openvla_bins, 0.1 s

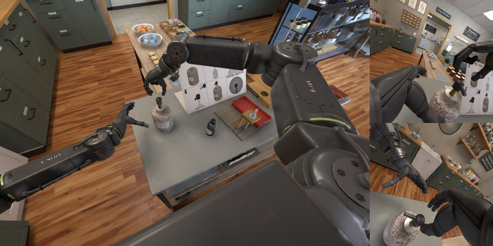R -113 -123 571, -1 58 82, -99 -11 7, 37, tips 13 14 105, 20 64 105, 5 64 105, -8 34 56, -18 33 50. L -177 -37 579, 74 -18 64, 57 68 -47, 81, tips 13 30 91, 18 -108 92, 3 -109 93, -11 -109 89, -25 -104 71. Base. Head -25 54. Camera 1481, 0 -59 -81

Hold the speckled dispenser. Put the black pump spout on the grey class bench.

128 128 128 128 128 128 119 128 128 128 128 128 128 128 128 128 128 128 128 128 128 128 132 129 140 131 131 124 255 128 128 128 128 128 128 128 128 128 128 128 128 128 128 128 128 128 128 128 128
